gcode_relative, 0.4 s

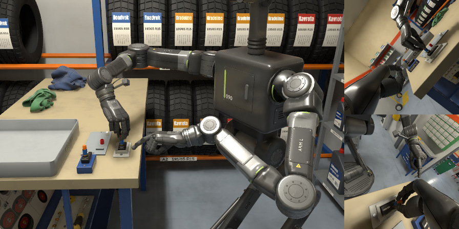R 456 -194 71, 0 -2 -100, -17 99 -1, 3, tips 15 37 124, 24 56 125, 6 56 125, -9 40 59, -21 40 53. L 440 0 62, 55 -17 -82, -62 58 -53, 0, tips 32 -78 95, 29 -110 122, 5 -40 64, -10 -38 59, -22 -37 55. Base. Camera 858 811 580, -49 -79 -37, -85 52 1

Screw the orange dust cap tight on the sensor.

T1 G91 G1 X-1.4 Y0.1 Z0.8 A0.3 B-0.2 C-36.4 S0.0
T1 M100 (ring) -1.0 0.7 -0.4
